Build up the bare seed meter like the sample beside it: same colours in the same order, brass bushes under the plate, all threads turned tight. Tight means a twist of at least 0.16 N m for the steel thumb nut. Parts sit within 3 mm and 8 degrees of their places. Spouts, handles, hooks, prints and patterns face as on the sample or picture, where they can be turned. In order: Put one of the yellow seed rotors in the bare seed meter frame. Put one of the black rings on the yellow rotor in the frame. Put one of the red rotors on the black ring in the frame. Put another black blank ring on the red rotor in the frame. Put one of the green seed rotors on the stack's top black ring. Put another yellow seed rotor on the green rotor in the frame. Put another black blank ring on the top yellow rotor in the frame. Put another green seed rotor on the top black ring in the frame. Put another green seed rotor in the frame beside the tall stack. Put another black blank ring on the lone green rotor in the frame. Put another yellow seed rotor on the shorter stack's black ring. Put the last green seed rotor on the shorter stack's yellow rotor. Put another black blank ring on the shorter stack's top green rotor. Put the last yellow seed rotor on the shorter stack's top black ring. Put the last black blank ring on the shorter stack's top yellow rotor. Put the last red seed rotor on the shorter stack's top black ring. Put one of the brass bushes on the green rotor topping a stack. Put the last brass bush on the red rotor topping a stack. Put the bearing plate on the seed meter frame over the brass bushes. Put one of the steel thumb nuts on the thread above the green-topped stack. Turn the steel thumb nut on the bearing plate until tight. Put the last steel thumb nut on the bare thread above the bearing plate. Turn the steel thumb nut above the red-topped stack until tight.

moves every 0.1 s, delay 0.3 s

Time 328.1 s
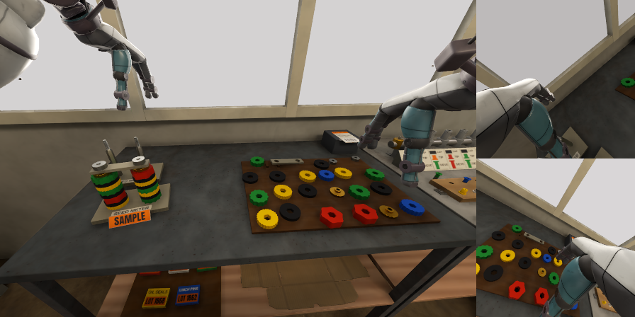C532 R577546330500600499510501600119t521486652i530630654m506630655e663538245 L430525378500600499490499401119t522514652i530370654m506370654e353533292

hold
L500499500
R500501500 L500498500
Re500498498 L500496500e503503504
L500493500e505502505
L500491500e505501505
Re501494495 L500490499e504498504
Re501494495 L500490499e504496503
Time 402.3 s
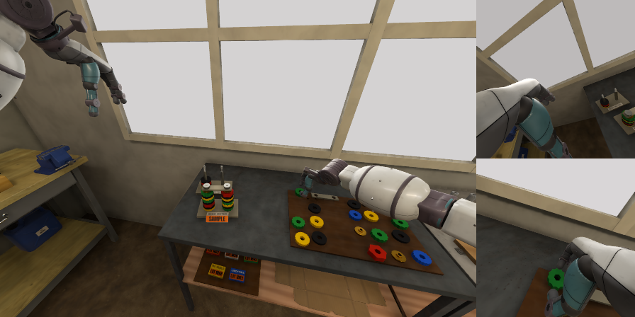C532 R581650421472596507526500597034t523521638i524595641m509554593e639574289 L400532387500600500507500400119t522514652i530370654m506370654e348552293

R505516515e489506510
R504516512e490507507
R504517507500501500500e493507505
R501513504
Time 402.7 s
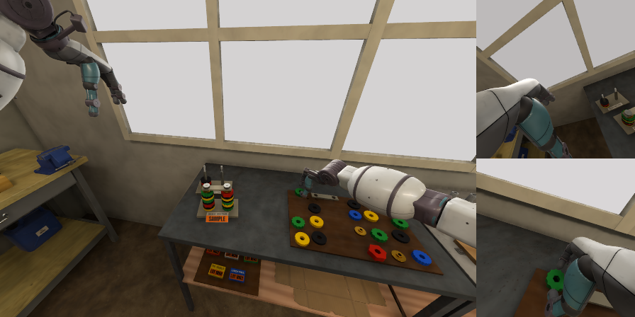C532 R583653425472596507525500597034t523521638i524595641m509554593e637574291 L400532387500600500507500400119t522514652i530370654m506370654e348552293

R501508500
hold
hold
R500501500t501502496i500499497
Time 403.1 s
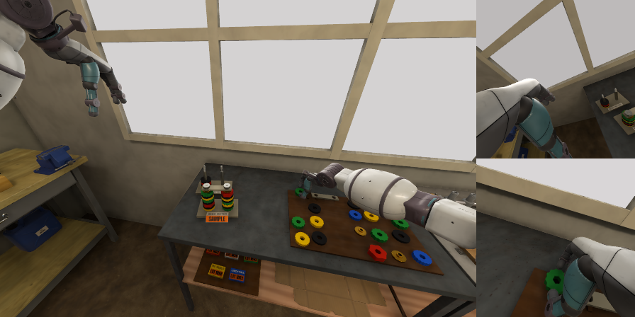C532 R584659427472596507526501597034t523521638i524595641m509554593e634577294 L400532387500600500507500400119t522514652i530370654m506370654e348552293

Rt501506495i501496495
Ri501496495
Ri501496497
Rt500499502i500499500m500500499
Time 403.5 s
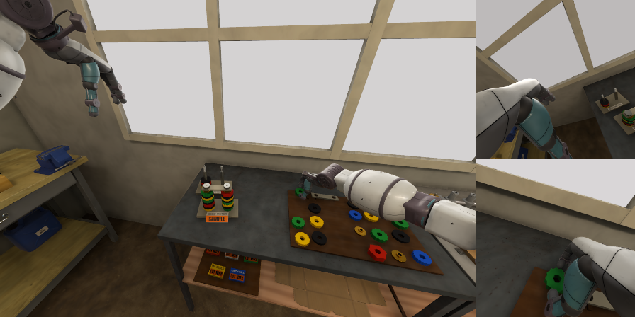C532 R584659427472596507526500596032t524522637i524594639m509554593e634577294 L400532387500600500507500400119t522514652i530370654m506370654e348552293

Rt500503501i501494499m500500497
Rt500508500i501490498m500499496
Rt500511499i501490498m500500496
Rt501512497i502490497m500500496
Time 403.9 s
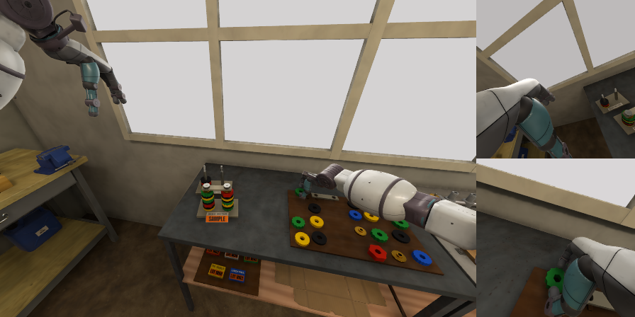C532 R584659427472596507526500596029t524524635i524592636m509554593e634577294 L400532387500600500507500400119t522514652i530370654m506370654e348552293

Rm500500496
R500500500m500500496
Rm500500496
hold
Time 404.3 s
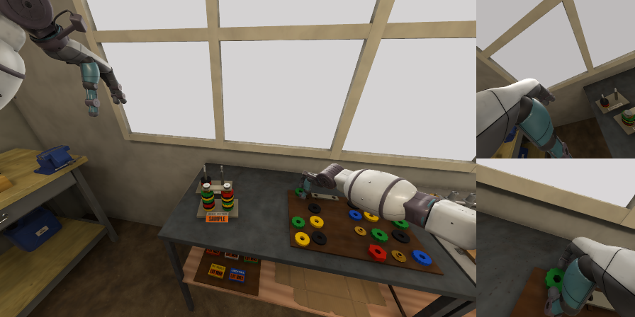C532 R584659427472596507526500596028t524525636i525592637m509554588e634577294 L400532387500600500507500400119t522514652i530370654m506370654e348552293

Rm500500496
hold
Rm500500497
Rm500501498
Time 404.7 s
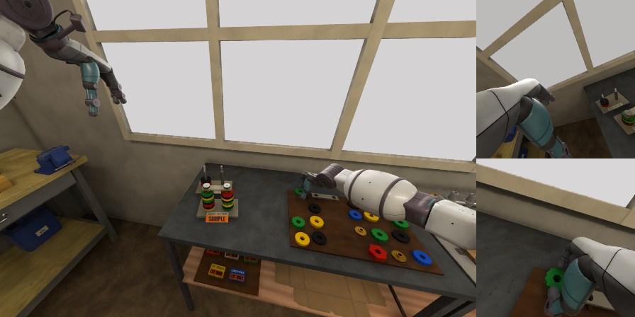C532 R584659427472596507526500596028t524525636i525592637m509554583e634577294 L400532387500600500507500400119t522514652i530370654m506370654e348552293

hold
R499496500
R499489500
R497478501
R492468501500499500500
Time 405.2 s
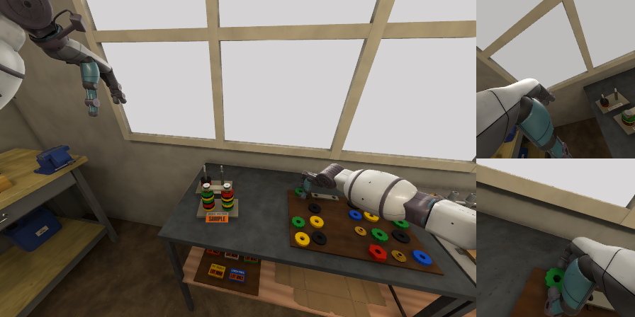C532 R584659427472596507526500596028t524525636i525592637m509555579e634577294 L400532387500600500507500400119t522514652i530370654m506370654e348552293

R482460502500497500500e501482504
R470456504500495500500e497480509
R459460506500495500500e490483514
R450469506500495500500e484489518
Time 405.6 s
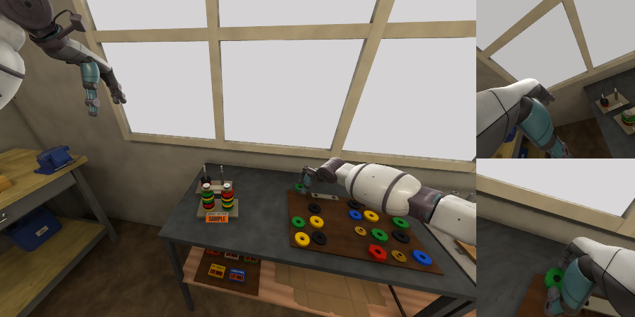C532 R582649427472596507526500597028t524525636i525592637m509555579e635575293 L400532387500600500507500400119t522514652i530370654m506370654e348552293

R445477507500495500500e479493521
R442483508500494500500e475495523
R442487507499494500500e473497524
R442486508500494500500e471496523
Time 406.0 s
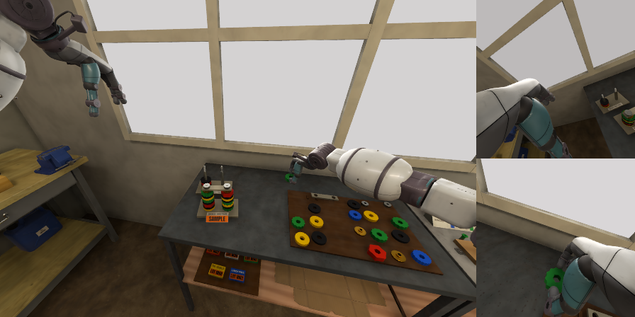C532 R565635430471596506519499598028t524525636i525592637m509555579e632568299 L400532387500600500507500400119t522514652i530370654m506370654e348552293

R442487507500495500500e469497523
R442487508500495500500e467496522
R442487507500495500500e466496522
R441488507500494500500e464496521
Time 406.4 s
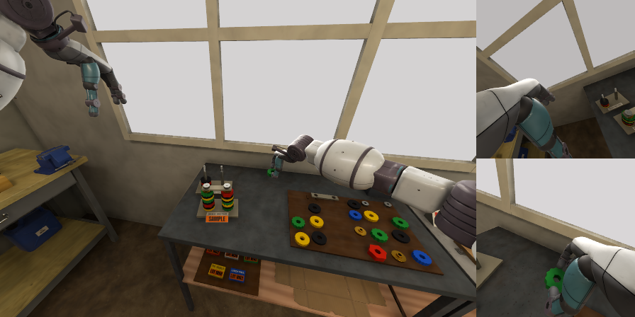C532 R541629433471596503511500599028t524525636i525592637m509555579e621567308 L400532387500600500507500400119t522514652i530370654m506370654e348552293

R441488508501495500500e462496521
R441489508501495501500e460496520
R441491507501495500500e458496518
R441493507500494500500e455497517
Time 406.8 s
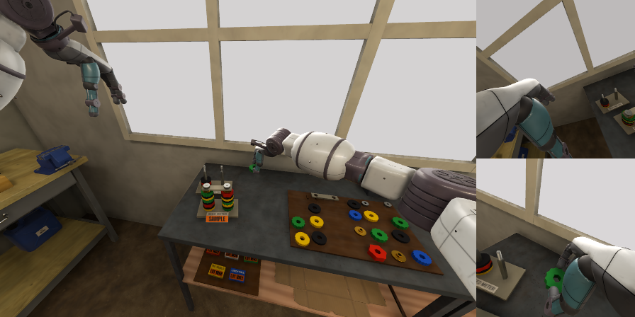C532 R518624435471596500503500600028t524525636i525592637m509555579e607565317 L400532387500600500507500400119t522514652i530370654m506370654e348552293

R440495507500494500500e452498516
R441498508500495500500e450500514
R443498508501495500500e450500512
R446499507501496500500e451499509
